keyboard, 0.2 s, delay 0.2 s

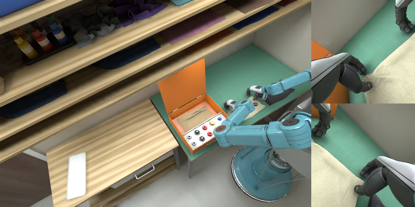R 534 1158 747, 0 100 -2, -49 2 87, 34, tips 15 23 124, 21 72 125, 4 72 125. L 362 1158 650, 0 100 -2, 50 -2 -87, 34, tips 15 -22 124, 21 -72 125, 4 -71 125. Base. Camera 1178, -13 83 55, 99 16 0

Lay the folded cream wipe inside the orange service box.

R> f3 L> f4
